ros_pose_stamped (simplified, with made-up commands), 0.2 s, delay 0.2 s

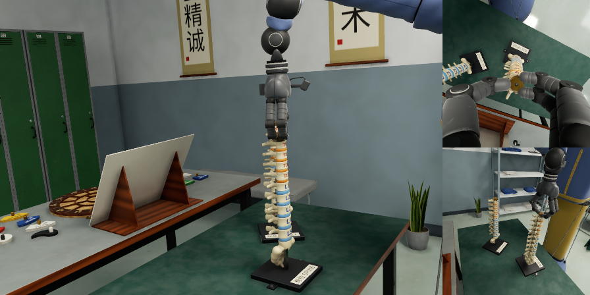R 592 155 408, 0 0 -100, -9 100 0, 13, tips 0 -21 158, 15 15 160, -15 15 160. Base. Camera 304 1236 596, 39 -90 -18, -92 -38 -7
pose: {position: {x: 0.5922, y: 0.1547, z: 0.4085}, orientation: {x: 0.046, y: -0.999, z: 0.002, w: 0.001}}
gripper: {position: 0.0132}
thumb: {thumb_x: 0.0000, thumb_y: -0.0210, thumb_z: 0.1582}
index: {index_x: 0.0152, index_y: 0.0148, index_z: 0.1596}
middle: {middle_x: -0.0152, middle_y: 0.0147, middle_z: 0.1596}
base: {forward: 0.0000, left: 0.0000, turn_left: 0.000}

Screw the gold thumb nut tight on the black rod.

pose: {position: {x: 0.5900, y: 0.1549, z: 0.4076}, orientation: {x: -0.337, y: -0.942, z: 0.000, w: 0.003}}
gripper: {position: 0.0000}
thumb: {thumb_x: 0.0000, thumb_y: -0.0133, thumb_z: 0.1549}
index: {index_x: 0.0152, index_y: 0.0095, index_z: 0.1566}
middle: {middle_x: -0.0152, middle_y: 0.0093, middle_z: 0.1565}
